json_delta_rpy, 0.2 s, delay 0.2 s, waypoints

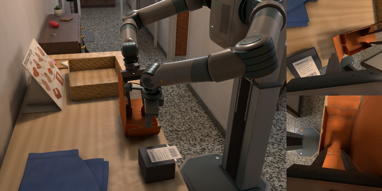R 510 -36 68, -6 21 -98, 99 -10 -9, 57. L 541 263 131, -4 -34 -94, -21 -92 34, 0. Base. Camera 846 1262 788, -24 -86 -45, -96 27 0

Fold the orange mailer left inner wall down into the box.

{"right": {"position": {"x": -1.5, "y": -5.8, "z": -17.8}, "rotation": {"roll": -1.6, "pitch": 0.5, "yaw": 0.0}, "grip": 0.46}, "left": {"position": {"x": 4.9, "y": -35.7, "z": -19.3}, "rotation": {"roll": 0.4, "pitch": 1.0, "yaw": 3.5}}}
